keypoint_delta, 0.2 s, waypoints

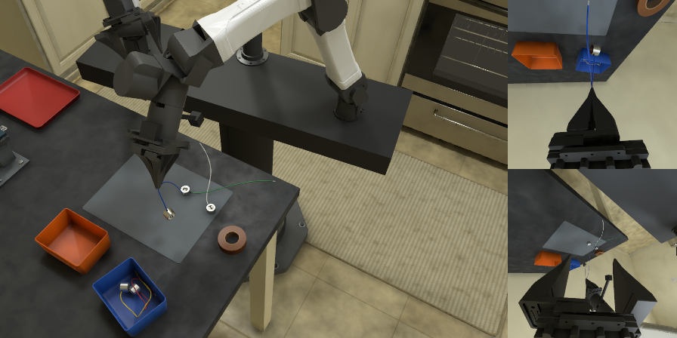R -250 671 849, 32 78 -54, 95 -26 20, 75. L -177 693 506, -26 69 -67, 94 1 -35, 0. Camera 876, 0 79 61, 100 0 0

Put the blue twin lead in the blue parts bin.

R500500500 L488488472481487492483487495
